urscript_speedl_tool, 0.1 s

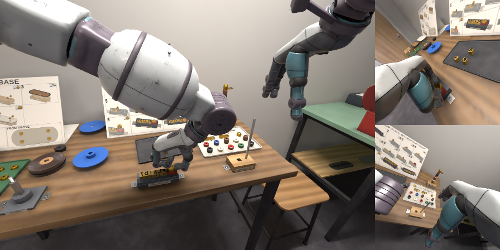R 230 142 386, 0 100 0, 3 0 100, 119, tips 21 -14 152, 30 130 154, 6 130 155. L -56 380 400, -5 100 0, 99 5 -15, 8, tips 25 -37 132, 27 -75 134, 9 -54 92. Camera 424, 0 48 88, 100 0 0

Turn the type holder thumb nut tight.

speedl(in_tool([-0.001, 0.000, 0.000, 0.00, 0.00, 0.00]), a=5) # right
rq_move(0) # right
set_thumb([0.000, 0.000, 0.000]) # right
set_index([0.000, 0.000, 0.000]) # right
set_middle([0.000, 0.000, 0.000]) # right
speedl(in_tool([0.007, -0.008, 0.002, 0.02, 0.12, 1.95]), a=5) # left
rq_move(247) # left
set_thumb([0.000, 0.000, 0.000]) # left
set_index([-0.002, 0.015, -0.001]) # left
set_middle([0.000, -0.001, -0.010]) # left
